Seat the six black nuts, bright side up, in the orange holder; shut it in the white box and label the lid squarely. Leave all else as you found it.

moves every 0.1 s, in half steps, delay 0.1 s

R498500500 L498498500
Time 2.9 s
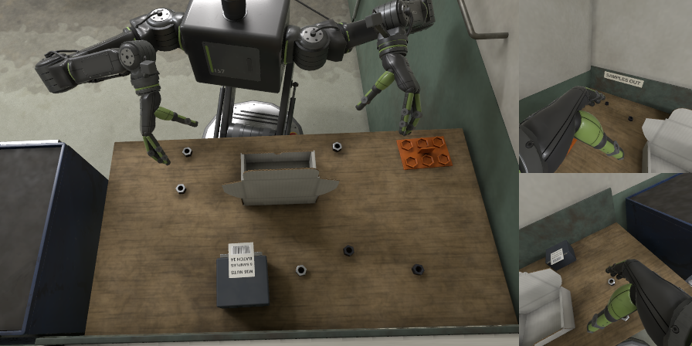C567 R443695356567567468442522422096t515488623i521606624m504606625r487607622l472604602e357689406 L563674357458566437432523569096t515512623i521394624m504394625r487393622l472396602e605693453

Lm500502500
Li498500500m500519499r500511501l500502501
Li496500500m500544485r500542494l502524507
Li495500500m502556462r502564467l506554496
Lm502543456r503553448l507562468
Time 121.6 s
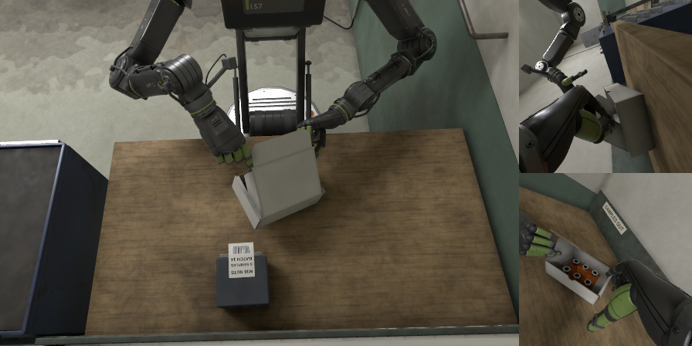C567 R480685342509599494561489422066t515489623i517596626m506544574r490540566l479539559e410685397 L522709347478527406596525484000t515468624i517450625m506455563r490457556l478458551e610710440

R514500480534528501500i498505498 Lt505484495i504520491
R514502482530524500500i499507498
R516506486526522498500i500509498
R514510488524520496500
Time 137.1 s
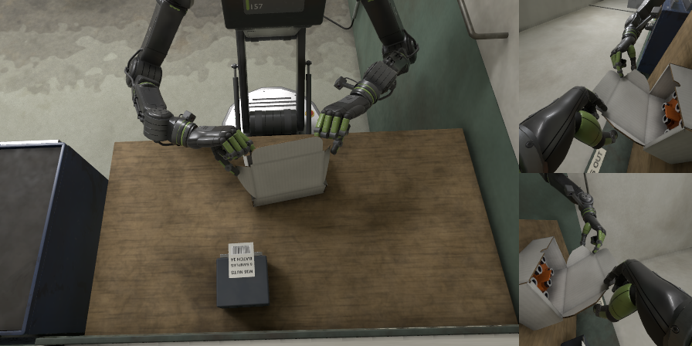C567 R484688336560549437576441526029t515516625i515577626m506544574r490541566l478540559e407708418 L533691346474551418572567518027t515482624i515424625m506456574r490460566l479461559e600719443

R506520496510514492500t500502500i500498499 L500520494506488512500t500499500
R506510502516522486500 L496508498508482520500t500495500i500505500m500500499r500499499
R506502506522526480500i500497499 L494502502510480526500t500500501i499500500m500500501r500499500e410548527
R504500506520526480500i500499500 L494500504508480524500t500495500i500505500m500500499r500500499
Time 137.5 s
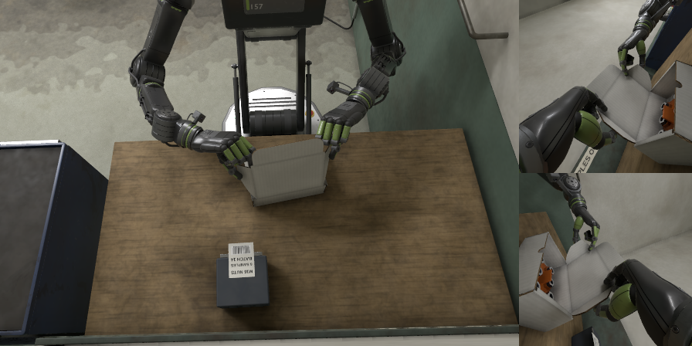C567 R485692335556551435573432510027t515518625i515575625m506544574r490541566l478540559e408712422 L533695345475552418561574528024t515481624i515426625m506456574r490460566l479461559e592725447

R504500506516522484500 L494498502506482520500t501500500i500499500m500500501r500500501
R506498506514518484500t501501500 L496498502506486516500t501500500
R508498506512516484500t501502499e498506516 L496498502504490516500e462510515
R508500508510514484500 L496498504502490516500t501500500e478506514
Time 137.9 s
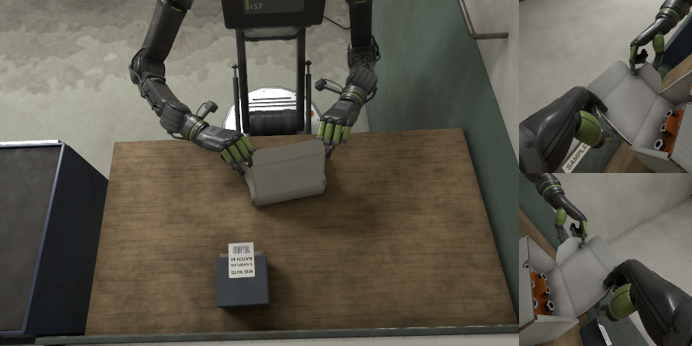C567 R486692336553552433563423490025t514518625i515574625m506544574r490541566l478540559e407714426 L532695345477552418546580538024t514480624i515426625m506457574r490460566l479461559e575732451

R508500508510514484500t501502500i500499500 L494500504502490516500t501499500i500501500e478506516
R508498506510514484500t501506500i500495500m500500499r500500499l501500499 L494500504500490516500
R508498506510512482500t502510499i501491499m500500497r500500497l501500498 L494498502500490516500e466506515
R508500506508512482500t502513498i501489498 L494500502500490514500t501494499i500504499m500500499r500500499
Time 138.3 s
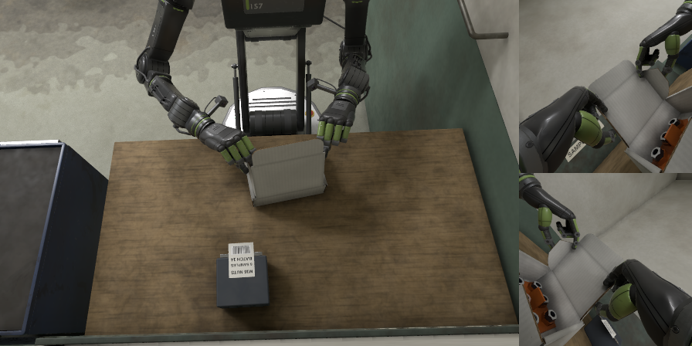C567 R487693337553551432552418478022t514521624i515571625m506544573r490541565l479540559e409717430 L531696345477550416533585542024t514480624i515427625m506457575r490460566l479461559e569733455

R510498506508512482500t501498500i500503500m500500501r500500501l500499501 L494498502500492514500i500505499m500500497r500500497l500500498
R510498506506512482500i499507501l500500502 L496498504498492516500t501500500i499500500m500500499r499500500l500499500e466504515
R510498506504510484500t501492501l500500502 L496498504498492514500m500500501r500500501l500500501
R506500504502506492500t501494501 Li500497501
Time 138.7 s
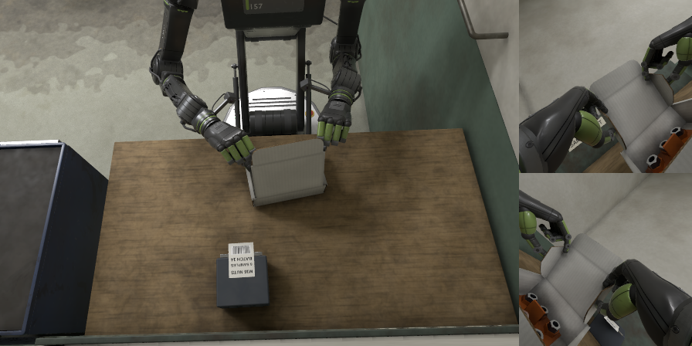C567 R488693338554548430538413469020t514522624i516571625m506544573r490540565l479539559e418724435 L530696345477547415520588543020t514478624i515429625m506457573r490460565l479461559e562734458

Rt502496501 Lt502501501
Ri499502500
R502498500500500498500t502500500 L500498500500500502500t502499500i500501500
R506500502502506490500t502501500 L498500500498496508500i499500500
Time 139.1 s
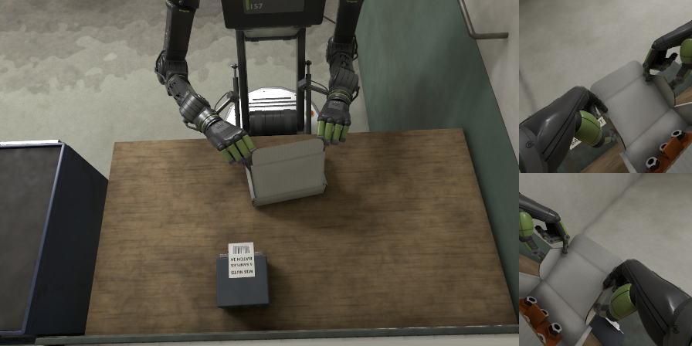C567 R489693338553547430536412468025t514518625i515572625m506544574r490541566l479539560e422726437 L529695345477546414518588543022t514480625i515428625m506457574r490460566l479461560e559734459

R512502502502508486500t502507500i500497501 L496502498498494510500t502494500i500505500
R512500504498502494500t501506500 L494502500498498502500t501495500i500505500e502500502
R508498504494496508500t501506500i500496500 L496498502496506488500i500505500e540500491
R506498504488488522500t501506500i500493500 L496498502496514474500t501495500i500505500
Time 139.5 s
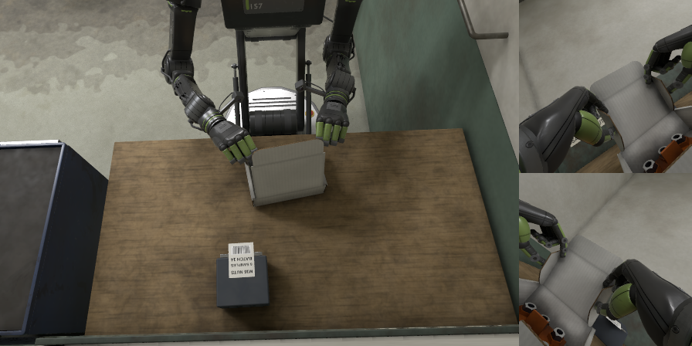C567 R490693338554544428530410468020t514522625i515570626m506544574r490541566l479539560e426728439 L528696345478544413515590542016t514476625i515432625m506457574r490460566l479461560e556734460

R504498504485482532500t501507500i500493500 L496498504497518466500t501495500i500505500
R500498504485480534500t501501500i500494500 L496498504499520462500t501495500i500505500
R500498504483478534500i501493499 L496498504499520462500t501499500i500506500
R498498504483478534500t501499499i501493499 L498498504499520462500i500506500
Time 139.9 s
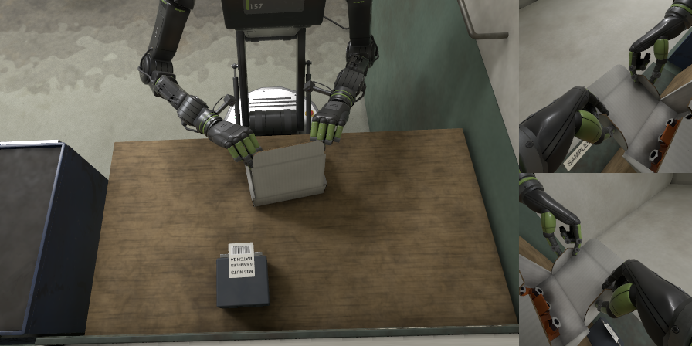C567 R491693339552549430554417483014t514524625i515562626m507544574r490541566l479539560e411719431 L528696345478549415543582537010t514472625i515437626m506457574r490460566l479461560e575732454

R498498504483480536500i501494500e461450465 L500498504499520462500i501506500
R498498504485480536500i500496500 L500498506499522462500i501506500
R500498504485480534500i500496500 L500498506497522462500i501506500
R498496504483480534500i501495500 L502500504497520462500i501506500
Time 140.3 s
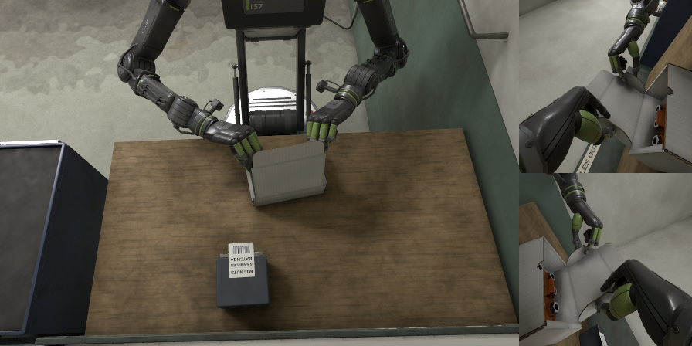C567 R491693339549554431575434502012t514523624i516556626m506544574r490541566l479539560e401708424 L527696346481554418570566527008t514474625i516444626m506457574r490460566l479461560e595723443

R498496504485478534500i501495500 L502500504499520464500t502492498i501505498r500500499l500500499
R496496502485478536500t501509499i501494498r500500499l500500499 L502498504499520462500t502485496i502511495m500500497r500500497l501499498
R494496502485480534500t502517497i502488494m500500497r500500497l500500497 L504498504499518464500t503479494i503515492l501500497
R496496502488486526500t502522494i503485491l501500497 L504496504498516472500t502480494i502511493m500500497r500500497l501499497
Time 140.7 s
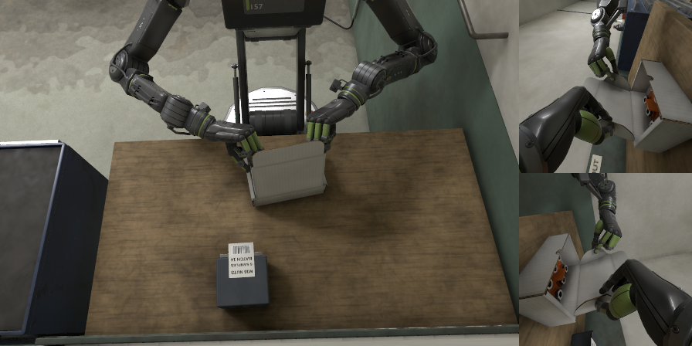C567 R490694339545558432588457521006t515525624i517549625m506544574r490541565l479539559e399700417 L528697346485557420589543514000t515470624i518455624m506456573r490460565l479461559e609709434

R498496504492490518500i502490494m500500497r500500497 L500496504498512480500t502482496i502507497m500500497r500500497
R500498504496494510500t501517495i502489495m500500497r500500497l501501498 L500496504500506488500t501485497i501509497m500500497r500500497l501500498
Rt501515496i502488495m500500497l500500498 Lt501487497i501512496m500500497r500500497l500500498
Rm500500497r500500497l500500498 Li501514494m500500497r500500497l500500498
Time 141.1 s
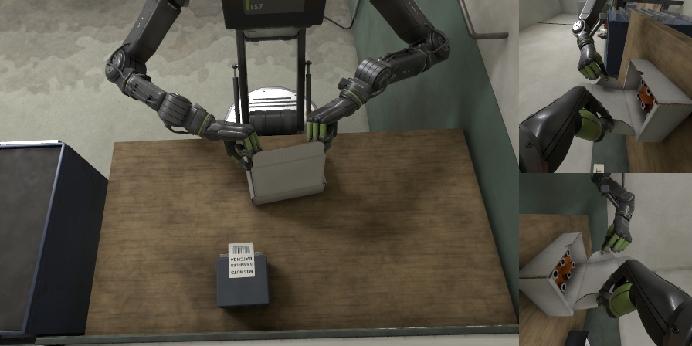C567 R490694340542559431591469529000t516532623i518546623m507544570r490540562l479540556e399697414 L529697347488559420595530508000t515466624i517452625m506456569r490460561l479460556e613701429

R500498502500500500500t501516495i502485494m500500497r500500497l500500498
Rt501517495i502485493m500500497l500501498 Lt501486495i502511495m500500497r500499497l500499498
Ri502484493m500500497r500501497l500501498 Lt501483494i501513494m500500497l500499498e494508502
Rt501519494m500500497l500501498 L498498502t501481494i501515493m500500497e478528506
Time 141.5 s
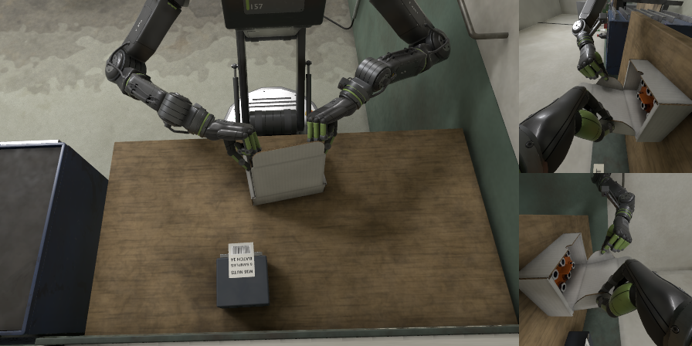C567 R490693340542559431591469529000t516531624i518544623m507544566r490540559l479540553e399697414 L529696347488559421595530508000t515466624i519454624m506456566r491459558l479460553e613701429

Lt501480493i501517492m500499498r499499499l500499498e464544507
Ri502487493m500501498r499501499l500501499 L498496502t502480493r499499499e454552509
Li502516492m500499499e448552509
Le442550509
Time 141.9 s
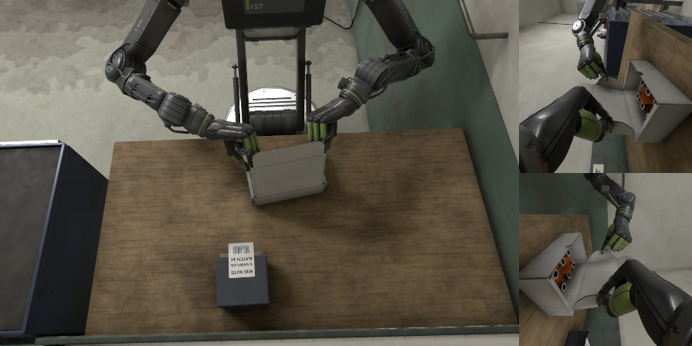C567 R489693340542559431591469529000t515531624i518544623m507544563r490542557l478541551e399697414 L529697347487560421595531508000t515467625i518454624m506456563r490458556l478459551e606709430

Rt502519494r500502499 Lr500499499e452538507
hold
hold
hold
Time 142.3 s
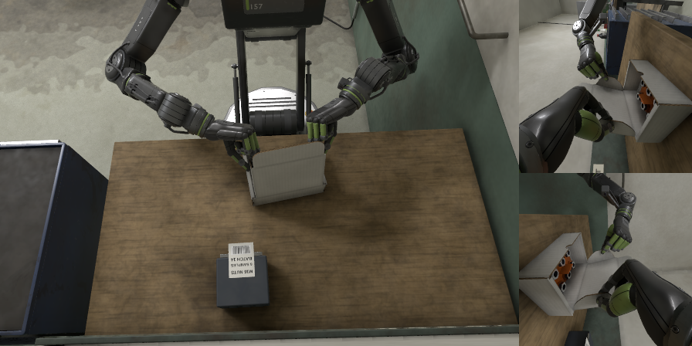C567 R489693340542559431591469529000t515531624i518544623m507545563r490543556l478542551e399697414 L529697347487560421595531508000t515466624i518454624m506455563r490457556l478458551e598716432

R506498502504500500500 L498498502502502502500
R508498504506500502500 L494498500506502502500
R510500504508500502500 L492498500508502502500
R512502508508502502500 L492502502508502502500
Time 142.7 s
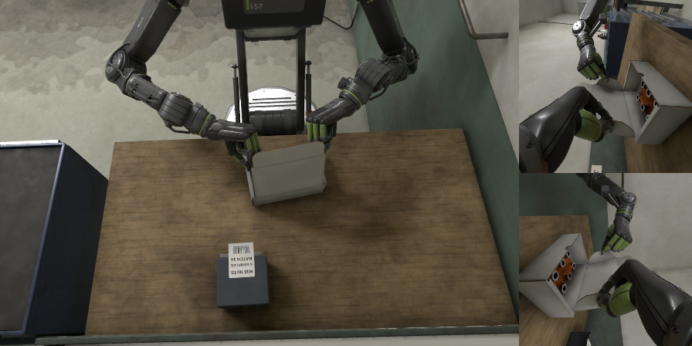C567 R490694340541561433591469528000t515531624i518544623m507545563r490543556l478542551e399696413 L528697347486562423595531508000t515467624i518454624m506455563r490457556l478459551e597716431

R510506512502506500500 L494506504502506500500
R506508518494506498500 L496508504494508500500
R504512522488506498500 L498510506488510500500
R504512522484508498500 L498514508484512498500
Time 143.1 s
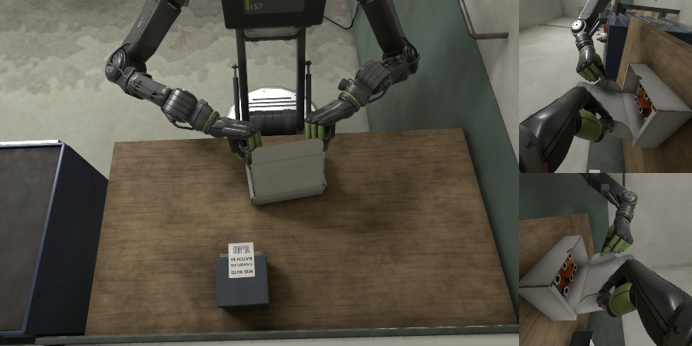C567 R491695342538561431592469524000t515531624i518545623m507545563r490543556l478542551e399697414 L527698347484561422595531504000t515467624i518453624m506455563r490457556l478458551e598716431

R504514524484510498500 L500516508484512498500i502516492
R504516524484508498500 L500516508484510500500
R504518524484508498500 L500518506484510500500
R504520524484508500500t504519494i503485492 L500520506484512500500e512502524
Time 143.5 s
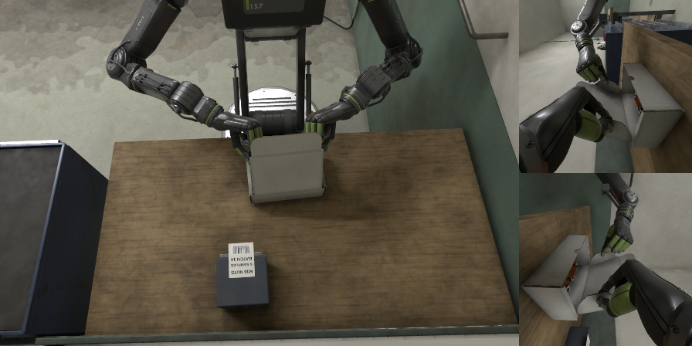C567 R491698346534551421593471521000t515531624i518545623m507545563r490543556l478542551e397701421 L527701348479551417595529494000t514466624i518453624m506455563r490457556l478458551e601716436

R506520520484506500500 L500520506484510500500
R506520518484504500500 L500520506484506500500
R504520516484502500500 L498520508484504500500
R504520514484500500500 L498520510484504502500t505480493
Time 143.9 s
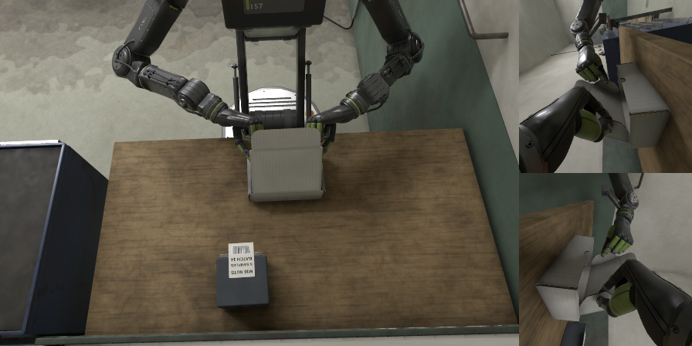C567 R491702349529541414594473519000t515531624i518545623m507545563r490543556l478542551e397707428 L527705349475541412595527485000t513466624i518453624m506455563r490457556l478458551e603717442

R504520512484498500500 L498520510484502502500
R502522510486498500500 L498520508486502500500
R502520508488498500500 L498518506488502498500
R504514506492498500500 L498514504492500500500t506480493i503515493
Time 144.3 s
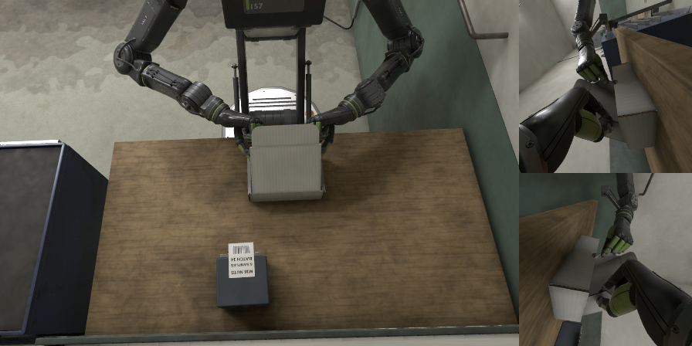C567 R491705350529530409594475522000t515531624i518545623m507545563r490543556l478542551e396709433 L527709350474530408595525481000t513466624i518453624m506455563r490457556l478458551e605717447

hold
R502504504 L498504502500502500500
R502502504500498500500
R502502502
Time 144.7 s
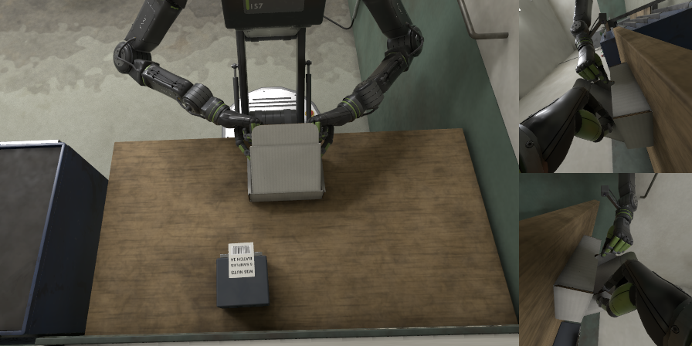C567 R491706351529528409594476523000t515531624i518545623m507545563r490543556l478542551e396709434 L527710351474527407595525481000t513466624i517452624m506455563r490457556l478458551e605717449

hold
R502502502t503514496i502488495
R500502502t501505499i501496498
R498504502t500499500i500501500
R494504500t500498500i499503500
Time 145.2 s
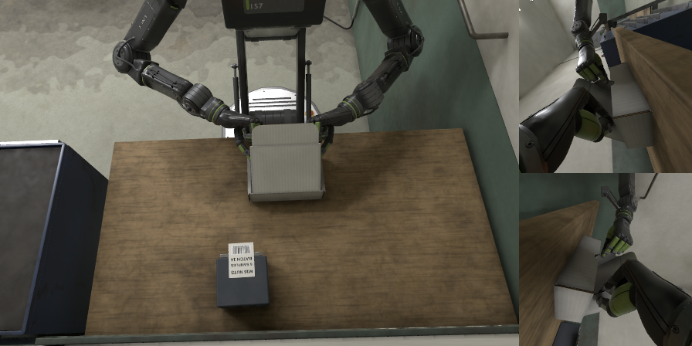C567 R491706351530527408594476523000t514530624i518545624m507545563r490543556l478542551e396709434 L527710351474527407595525481000t513466624i517452624m506455563r490457556l478458551e605717449

R490502502t501497500i499507501
R492488516i498517501m500499505r500498504l501498502
R496474530t502499500i497521501m500499506r500499503l500499503
R495468538i498514500m500500506r500498507l501498506
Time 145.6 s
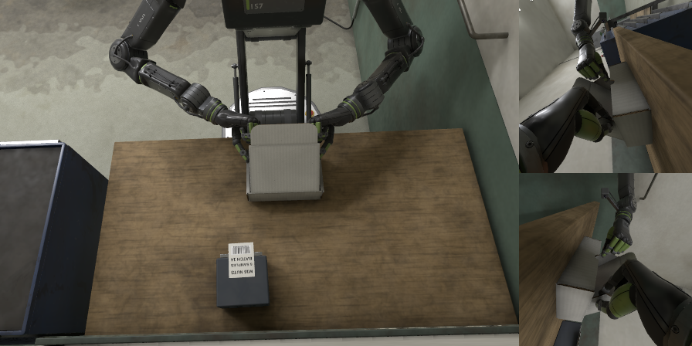C567 R490706352530528409594476524007t514525625i517549625m507544563r490543556l478541552e394707435 L528710351474527407595525481000t513465624i517453624m506455563r490457556l478458551e605717449

R491468538502502498500t501502499i499506500m500500503r500499504
R474476528506506496500t501503499i500500501m500500502l500500503
R454486513510508496500t500503500m500500502r500500502l500500502 Lt507481493i503516493
R442490505514510494500t500504500m500500502r500500502l500500502e467472531
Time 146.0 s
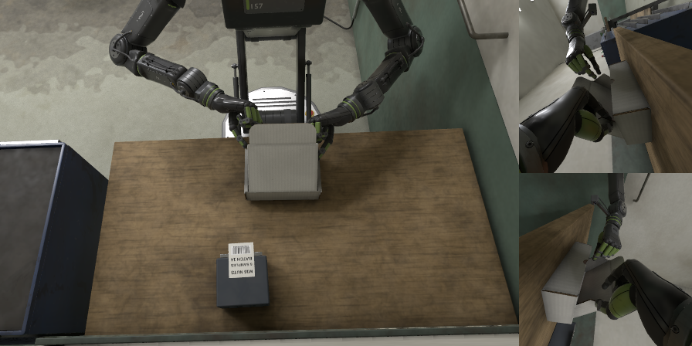C567 R487700360529529409594474522012t516526624i515563625m507544569r490541562l479539557e392707441 L527710351474527407595525481000t513465624i517453624m506455563r490457556l478458551e605717449

R442490501516512494500t500504501m500500502
R454482495520516492500t500503500m500500502r500500502
R468468491526520490500m500500502
R480456486534522489500t499501500m499500502r500499501 Lt508480493
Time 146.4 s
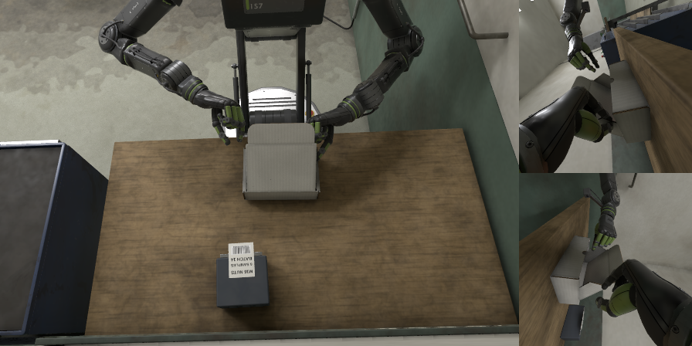C567 R475698360523540411594468510008t516530624i516562626m507544572r490541565l478539559e386702447 L527710351474527407595525481000t513465624i518453624m506455563r490457556l478458551e605717449

R482446484538524489500t499494500i499506500r500499501
R466442485542522489500t499482500i499518500m500500501
R446440487546520489500t500471500i500529500m500500501
R434442487548516491500t501466500i500535499 Li502514494
